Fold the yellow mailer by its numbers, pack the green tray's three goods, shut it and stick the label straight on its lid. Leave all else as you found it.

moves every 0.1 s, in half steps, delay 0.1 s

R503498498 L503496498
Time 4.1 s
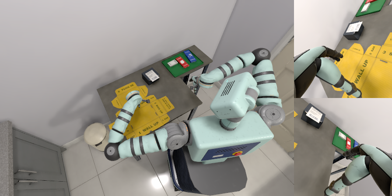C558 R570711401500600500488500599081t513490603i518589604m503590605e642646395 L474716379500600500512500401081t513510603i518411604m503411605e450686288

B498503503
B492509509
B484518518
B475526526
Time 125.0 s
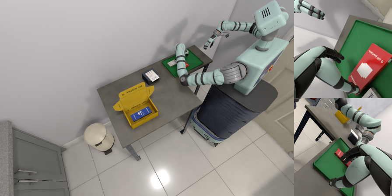C558 R629732523488599493415486450052t512507604i518571606m504571605e725704542 L573747513485595527413500451071t513503605i518419605m503419605e563723423

hold
L504538499
L506576498500502500500
L503574497
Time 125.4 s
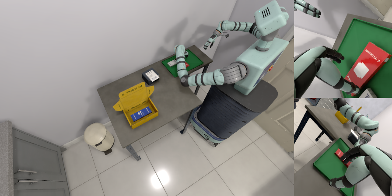C558 R629732523488599493415486450052t512507604i518571606m504571605e725704542 L573754513485595527412500452071t513503605i518419605m503419605e564725422

L501554497e525526500
L501528497
hold
hold
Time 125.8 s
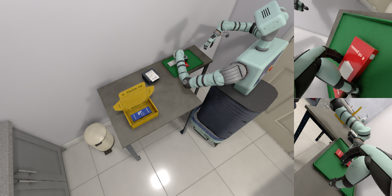C558 R629732523488599493415486450052t512507604i518571606m504571605e725704542 L573764513485595527412500452072t513503605i518419605m503419605e569730422

Lt500497500i500503500m500503500
Lt500495500i500506500m500505500
hold
Lt500496500i500506500m500505500
Lt500496500i500506500m500505500
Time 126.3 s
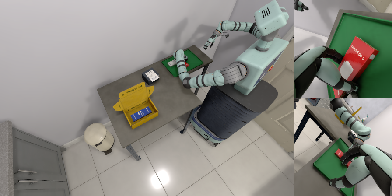C558 R629732523488599493415486450052t512507604i518571606m504571605e725704542 L573764513485595527412500452064t513499605i518422605m503423605e569730422

Lt500496500i500507500m500505500
Lt500496500i500507501m500505500
Lt500499500i500506501m500502500
Lt500501500i500506500m500499500
Li500504500m500499500
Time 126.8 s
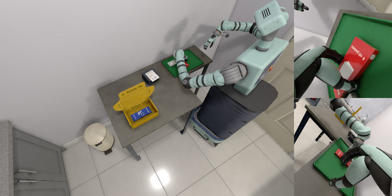C558 R629732523488599493415486450052t512507604i518571606m504571605e725704542 L573763513485595527412500452056t513496605i517427605m503428606e569730422

Lt500496500i500501500m500502500
Lt500490500i500502500m500504499
Lt500486500i500505500m500505499
Lt500488500
Lt500488500i500507500m500505500
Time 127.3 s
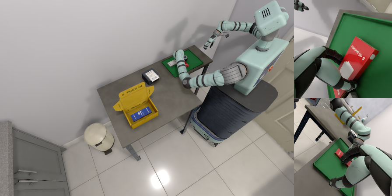C558 R629732523488599493415486450052t512507604i518571606m504571605e725704542 L573763513485595527412500452054t513495605i517428605m503428605e569730422

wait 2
L499462498
L496426489500498500500
L488424454500490500500
L476442415500482500500
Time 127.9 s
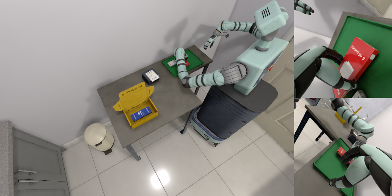C558 R629732523488599493415486450052t512507604i518571606m504571605e725704542 L573756513485595527412500452053t513494605i517428605m503428606e566727421

L465462389500476500500
L461476376499474498500e483502378
L460482372499474498500e493498372
L460482372500472500500e501488370
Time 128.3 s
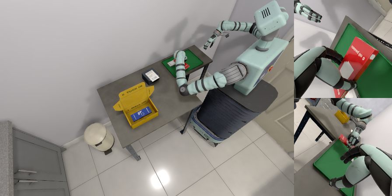C558 R629732523488599493415486450052t512507604i518571606m504571605e725704542 L566747491480595525422500438053t513494605i517428605m503428606e560726399

L458482373500472500500e509478369
L458484373497472499500e521472372
L458484373497470499500e531468377
L456482373500470500500e543468382
